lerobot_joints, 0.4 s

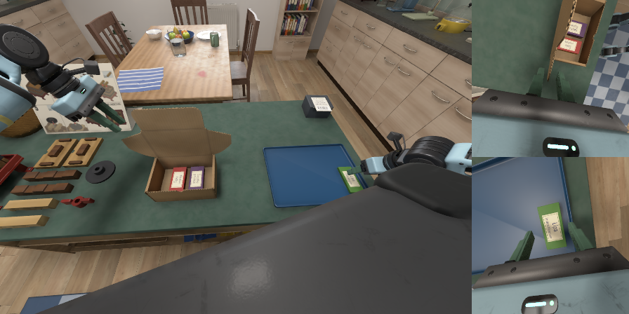R joints 91 108 -99 121 63 -41 42, 316 -556 78, 33 -9 -94, -28 -96 0, 68. L joints 110 28 -67 60 94 -97 -73, 633 194 258, -7 -34 -94, -97 26 -3, 25. Torso joints 402. Base. Head -19 54. Camera 185 -24 578, 56 -19 -81, -32 -95 0
{"right_j1.pos": 91.1, "right_j2.pos": 108.3, "right_j3.pos": -98.5, "right_j4.pos": 121.2, "right_j5.pos": 63.3, "right_j6.pos": -41.5, "right_j7.pos": 42.2, "right_grip.pos": 62, "left_j1.pos": 110.0, "left_j2.pos": 28.1, "left_j3.pos": -66.9, "left_j4.pos": 60.1, "left_j5.pos": 94.0, "left_j6.pos": -96.8, "left_j7.pos": -73.0, "left_grip.pos": 23, "t1.pos": 402.4, "forward.pos": 0.0, "left.pos": 0.0, "turn_left.pos": 0.0, "pan.pos": -18.9, "tilt.pos": 53.9}

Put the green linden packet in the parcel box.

{"right_j1.pos": 88.7, "right_j2.pos": 103.3, "right_j3.pos": -103.5, "right_j4.pos": 116.5, "right_j5.pos": 57.2, "right_j6.pos": -35.6, "right_j7.pos": 47.6, "right_grip.pos": 62, "left_j1.pos": 109.9, "left_j2.pos": 28.3, "left_j3.pos": -66.8, "left_j4.pos": 60.3, "left_j5.pos": 94.0, "left_j6.pos": -96.8, "left_j7.pos": -72.9, "left_grip.pos": 23, "t1.pos": 402.4, "forward.pos": -0.1, "left.pos": -0.1, "turn_left.pos": 0.0, "pan.pos": -18.8, "tilt.pos": 53.9}
